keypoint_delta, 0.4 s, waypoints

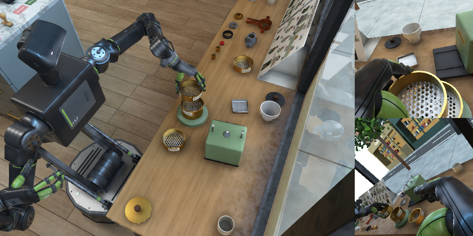R -448 795 377, 40 13 91, 92 -7 -40, 96, tips 15 -12 123, 21 106 124, 4 106 125, -13 107 122, -28 104 102. L 11 943 806, 6 93 -36, -100 6 -2, 96, tips 16 5 124, 22 -110 123, 3 -103 126, -19 -94 123, -30 -95 107. Base. Camera 1085, -4 82 57, 100 5 0

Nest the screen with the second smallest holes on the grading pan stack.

R500500500500500500500500500t500500500i500500500r500500500 L500507500516499500486501500t495483500i500504502m501523500r502509501l502499500 B500500500
